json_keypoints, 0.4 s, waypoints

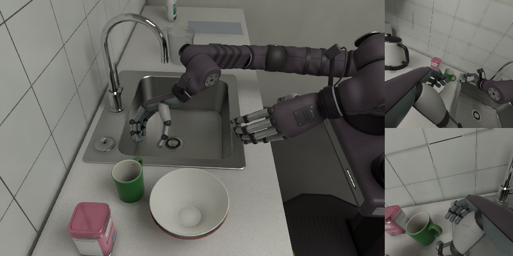R 799 120 280, 18 69 -70, 95 -30 -5, 54, tips 15 8 139, 21 76 140, 4 77 140, -12 78 136, -27 81 121. L 520 167 437, 39 -67 -63, -82 -56 10, 114, tips 15 24 137, 21 -109 141, 4 -109 141, -13 -110 136, -28 -111 118. Camera 654 709 870, 3 -74 -67, -100 -5 1
{"right": {"points": [776.9, 36.4, 363.6, 763.8, 130.9, 282.0, 834.1, 108.4, 278.1], "thumb": [14.8, 7.8, 139.4], "index": [21.2, 76.3, 140.5], "middle": [4.3, 77.3, 140.1], "ring": [-12.3, 78.1, 136.3], "little": [-27.4, 80.6, 120.6]}, "left": {"points": [473.5, 247.2, 513.2, 464.8, 128.8, 443.8, 574.7, 204.6, 430.4], "thumb": [15.0, 24.4, 137.4], "index": [21.1, -109.3, 140.6], "middle": [4.0, -109.3, 140.5], "ring": [-12.5, -110.0, 135.9], "little": [-28.0, -111.1, 118.1]}}

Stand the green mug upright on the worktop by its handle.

{"right": {"points": [722.6, 45.3, 428.3, 708.6, 139.8, 346.5, 779.9, 117.1, 342.5], "thumb": [15.0, 7.0, 139.4], "index": [21.2, 76.6, 140.5], "middle": [4.3, 77.6, 140.1], "ring": [-12.3, 77.9, 136.3], "little": [-27.1, 80.7, 120.2]}, "left": {"points": [473.3, 247.2, 513.3, 464.7, 128.8, 443.9, 574.6, 204.7, 430.7]}}
